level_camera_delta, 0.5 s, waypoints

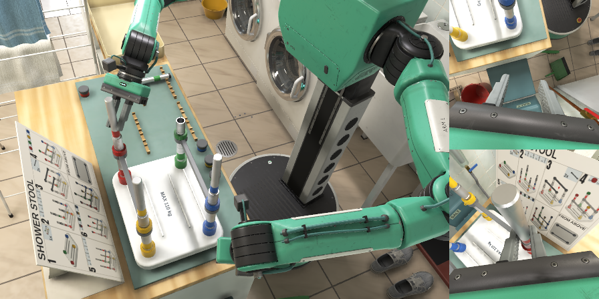R -219 775 680, -27 70 -66, -93 0 38, 18. L 102 807 347, 1 95 32, 100 0 -2, 50. Base. Camera 1906, 7 78 62, 100 -8 0

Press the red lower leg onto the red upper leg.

R500513500501500499482 L500501500 B500500500
